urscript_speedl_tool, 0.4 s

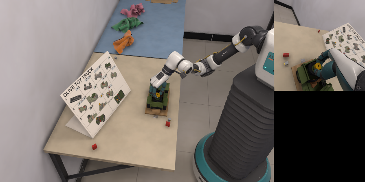R 111 971 968, 0 100 -1, -88 -1 -47, 18, tips 16 31 124, 24 64 125, 6 64 125, -10 43 56, -22 42 51. Base. Camera 1877, -1 70 72, 100 1 0

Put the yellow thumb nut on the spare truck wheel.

speedl(in_tool([-0.002, 0.002, 0.002, 0.00, 0.00, 0.00]), a=5)
rq_move(246)
set_thumb([0.001, 0.001, -0.001])
set_index([0.000, -0.003, -0.003])
set_middle([0.000, 0.000, 0.000])
set_ring([0.000, 0.000, 0.000])
set_little([0.000, 0.000, 0.000])
set_base([0.000, 0.000, 0.000])
